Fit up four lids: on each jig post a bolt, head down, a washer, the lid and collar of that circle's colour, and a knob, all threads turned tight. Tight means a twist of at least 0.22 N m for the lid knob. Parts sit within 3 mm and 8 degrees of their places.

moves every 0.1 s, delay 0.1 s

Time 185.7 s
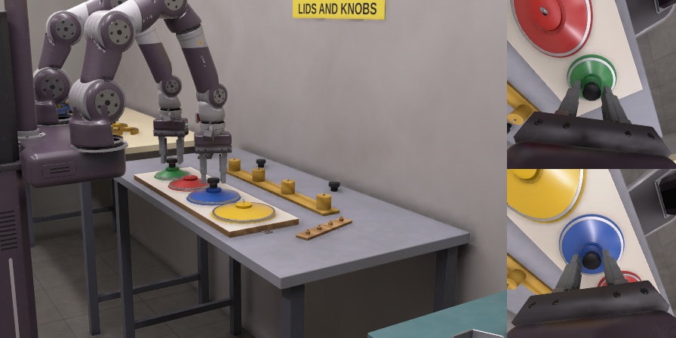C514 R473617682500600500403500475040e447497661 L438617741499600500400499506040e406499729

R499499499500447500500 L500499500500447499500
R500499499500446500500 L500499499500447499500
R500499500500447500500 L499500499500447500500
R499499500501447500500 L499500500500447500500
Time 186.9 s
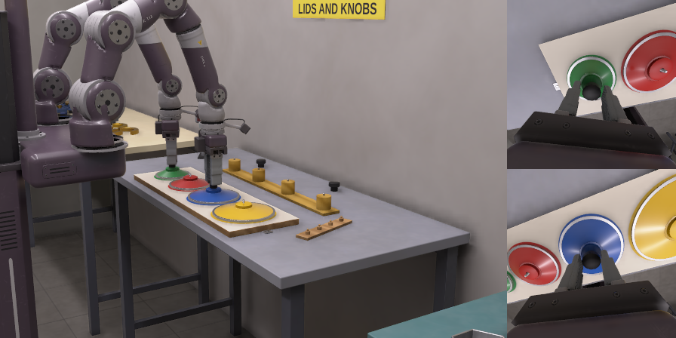C514 R473617682500600500539500408031e447497662 L438617741500600500509500400040e406499730

hold
R499500499500504500492 L499499499500504500500
R499501499500523500500 L499500499500523500492
R499501499500543500500 L499501499500543500500
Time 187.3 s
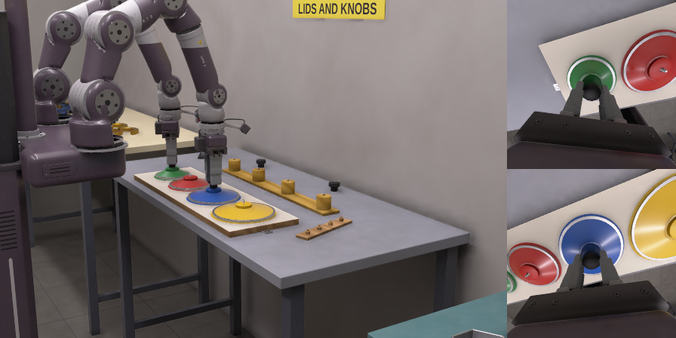C514 R473617682500600500537500407031e447497661 L438617742500600500507500400031e406499730

R499502499500553500500 L499502499500552500500
R500503500500554500500 L499502500500554501500
R500503500500554500500 L499503500500554501500
R500504500500554500500 L499504500500553500500
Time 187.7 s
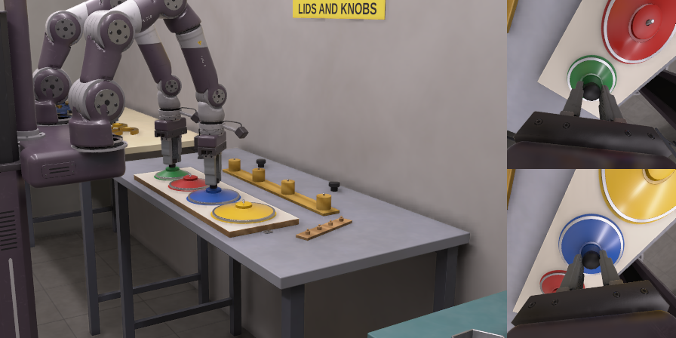C514 R473617682500600500466500406031e448498661 L438617741500600500438500421031e406499730

R500505499500554500500 L499504500500553500500
R500506499500551500500 L499505500500551501500
R500506499499539500500 L499505500501539501500
R500506499499526500500 L499505500501525500500
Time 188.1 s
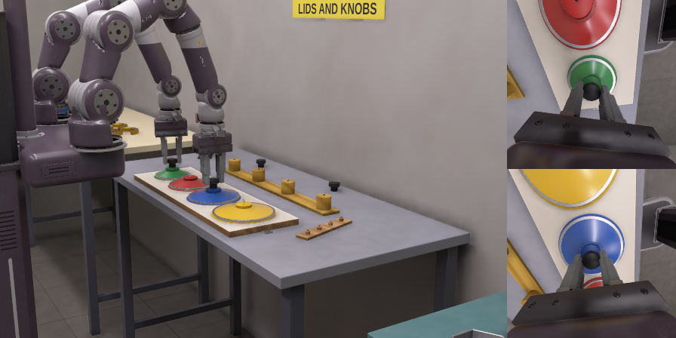C514 R473617682500600501409500460031e448498661 L438617741500600499401500490031e406499730

R500506499500520500500 L499505500500519500500
R500506499500518500500 L499505500500518501500
R500506499499518500500 L499505500500518501500
R500506499499521500500 L499505501500521501500
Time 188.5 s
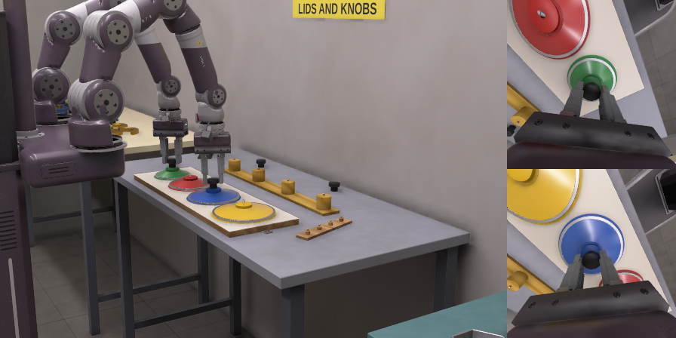C514 R473617682500600501400500492031e448498661 L438617741500600500403500523031e406499730

R500506499500533500500 L499505501500533501500
R500506499500547500500 L499505500501546501500
R500506499499553501500 L499505500501553500500
R500506499499554501500 L499505501500554500500
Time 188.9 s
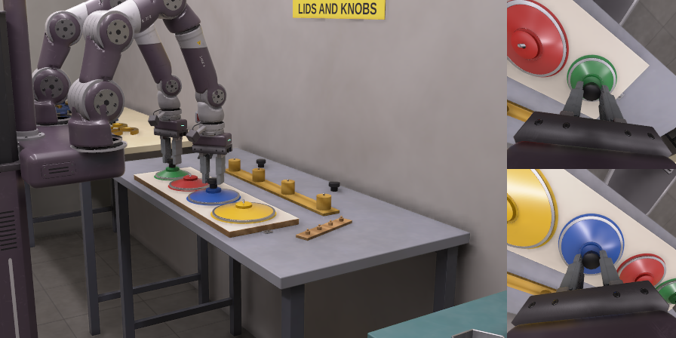C514 R473617682500600501409500541031e448498662 L438617741500600500426500567031e406499730

R500506499500554500500 L500505501500553501500
R500506499500555500500 L500505500501554501500
R500506499499555500500 L500505500501554500500
R500506499499552500500 L500505500501551500500
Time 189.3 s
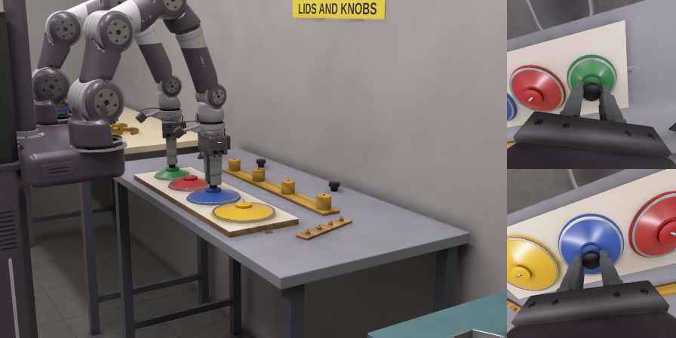C514 R473617682500600501468499595031e448498662 L438617741499600499499501600031e406499730

R500506499500539500500 L500505500500539500500
R500506498500525501500 L500505500500526500500
R500506498500519501500 L500505500500519500500
R499506499499519500500 L500505500500518500500
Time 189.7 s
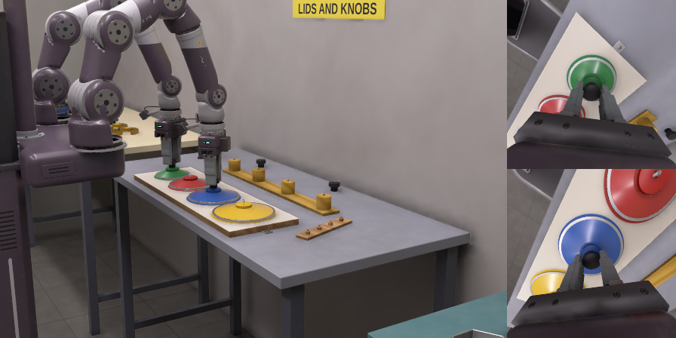C514 R473617682500600500527500596031e448498662 L438617741499600500555501583031e406499730

R499506499499518500500 L500505500500518500500
R499506499500520500500 L500505500500520500500
R500505498500534501500 L500505500500533500500
R500505499499547501500 L500505500500546500500
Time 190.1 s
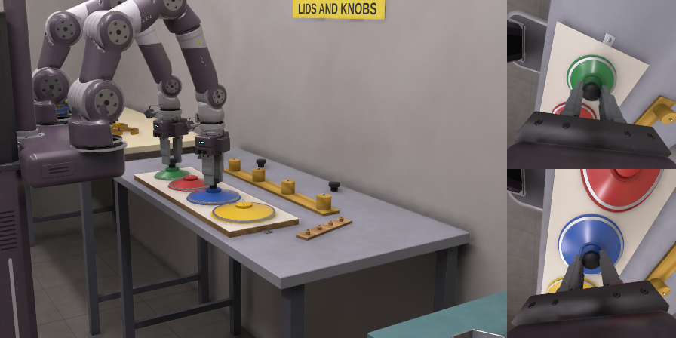C514 R473617682500600501553499585031e448498662 L438617741499600500577501564031e406499730

R499506499499552500500 L500505500500552500500
R499506499500554500500 L500505500500554499500
R499506499500554500500 L500505500500553499500
R499505499500554501500 L500505499500553500500
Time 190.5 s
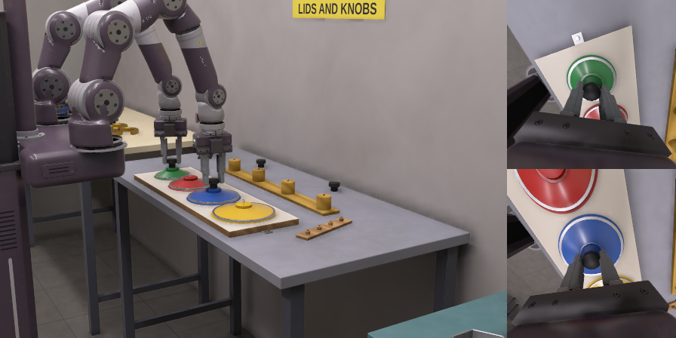C514 R473617682500600500597500524031e448498662 L438617741499600500600501493031e406499730

R499505499500554501500 L500505499500554500500
R500500500500486500500 L500500500500486500500
hold
L500500500
